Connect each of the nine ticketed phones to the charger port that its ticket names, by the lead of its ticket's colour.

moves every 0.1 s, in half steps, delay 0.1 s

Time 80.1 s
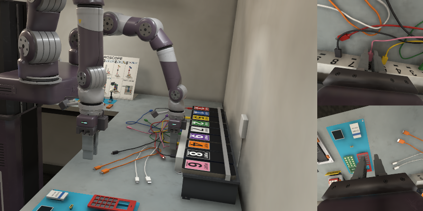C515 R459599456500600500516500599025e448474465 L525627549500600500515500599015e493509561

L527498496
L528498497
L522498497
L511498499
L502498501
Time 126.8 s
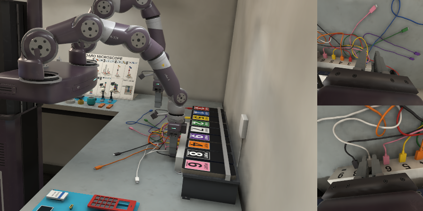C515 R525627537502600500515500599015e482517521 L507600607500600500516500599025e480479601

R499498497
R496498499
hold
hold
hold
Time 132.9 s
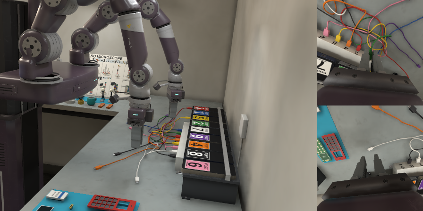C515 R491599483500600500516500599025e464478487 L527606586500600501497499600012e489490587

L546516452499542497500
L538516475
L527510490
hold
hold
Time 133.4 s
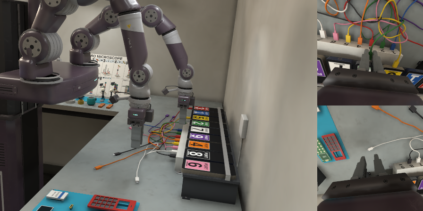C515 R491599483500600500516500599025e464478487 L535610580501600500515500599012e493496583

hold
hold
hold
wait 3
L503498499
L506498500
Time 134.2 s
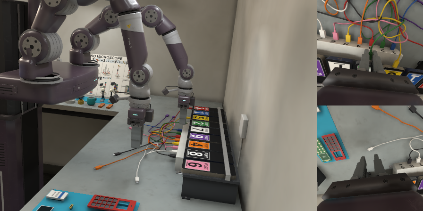C515 R491599483500600500516500599025e464478487 L535610580501600500515500599012e493496583

L507498498
L507498498
L507498498
L507498498
L509500499
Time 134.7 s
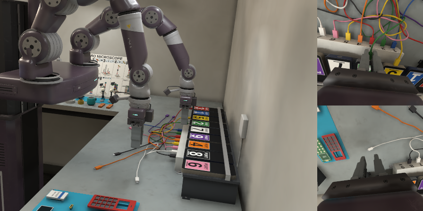C515 R491599483500600500516500599025e464478487 L537610579501600500515500599012e494497583

L511500498
L513500498
L516500497
L516500497
L513500498
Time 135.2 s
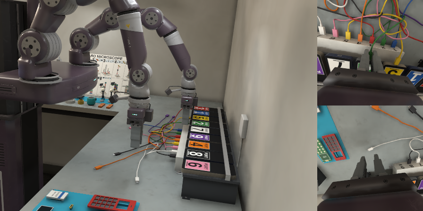C515 R491599483500600500516500599025e464478487 L539610579500600500515500599012e495499583

hold
hold
hold
L513498498
L516498497
L518498498
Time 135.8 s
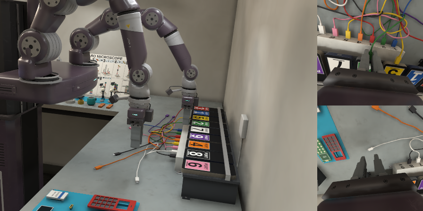C515 R491599483500600500516500599025e464478487 L539610579499600500515500599012e495499582

L516498497
L509498499
L503498499
L498498499
L496498501
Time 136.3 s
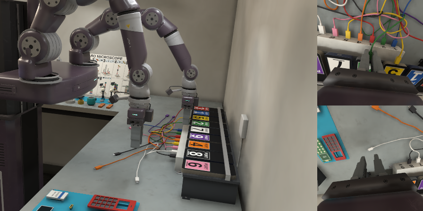C515 R491599483500600500516500599025e464478487 L539610579500600500515500599012e495498583

hold
hold
hold
hold
R484498490 L496498501500500500510
R469498479 L493496502
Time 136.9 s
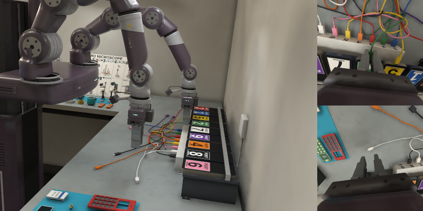C515 R491599482500600500516500599025e463477487 L539610579501600500515500599013e494498583

R453498465 L485480507500498500500
R441500457 L476468519500494500500
R440500458 L472472556500480500500
R448498465 L477484593500464500506
R462498474 L481494618500454500500
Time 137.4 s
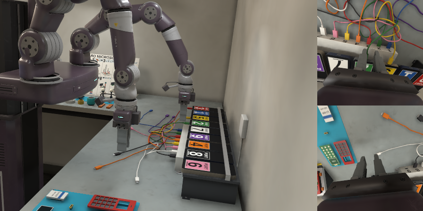C515 R478599473501600500516500599025e458475479 L534605587501600500506500600028e491491589

R474498483 L484498628500452500500
R486498491 L484500628499452502500
L484500628502452501500
L482498627502450501500
L482498627502450501500
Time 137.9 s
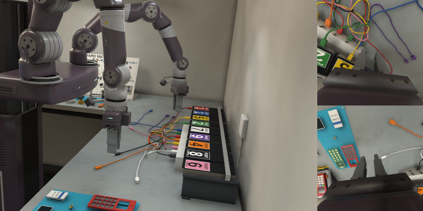C515 R474599470500600500516500599025e456475477 L530605619501600500463501593028e488492609

L482498627502452501500
L484500628502452501500
L484500628502452501500
L483500625500450500500
L483500625500450500500
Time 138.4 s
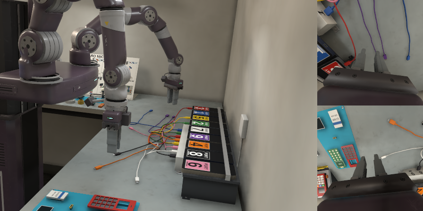C515 R474599470500600500516500599025e456475477 L525605651500600500427500569028e483498628

L483508619502452501500
L489536583502456501500
L494562542503464499500
L497562514503474499500
L499542504502484501500
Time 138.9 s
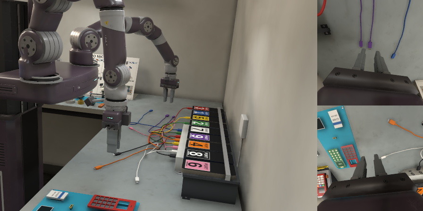C515 R474599470500600500516500599025e456475477 L522614672500600500407500537028e482512638

L500520500
hold
L499498497501500498500
hold
hold
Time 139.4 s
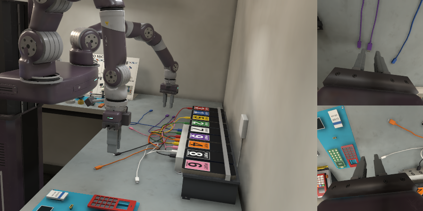C515 R474599470500600500516500599025e456475477 L522618673500600500405500532028e482514639

hold
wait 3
L498520493
L496542486
L496556486
Re498500499 L498556493e509542503
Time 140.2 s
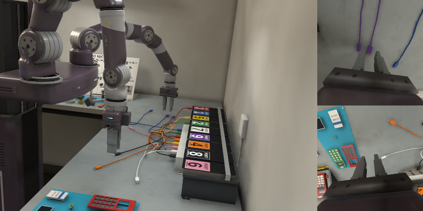C515 R474599470500600500516500599025e456475477 L522626671500600500405500532028e483520638

L499542497
L497522497
L498506499
hold
hold
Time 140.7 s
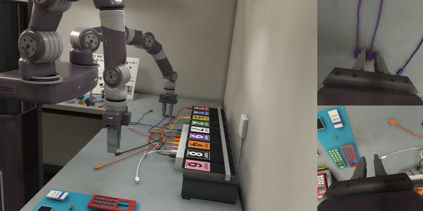C515 R474599470500600500516500599025e456475477 L522631671500600500405500532028e484525639

hold
L497500497500500500472
hold
L499500497
hold
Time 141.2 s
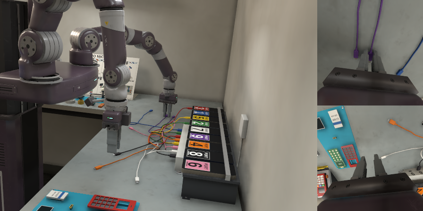C515 R474599470500600500516500599025e456475477 L522632671500600500405500532015e484525639

L499498497
L499478497500504500500
L499454497500508500500
L500418500501512498500
L498396495500516500500
L495396473499522502500
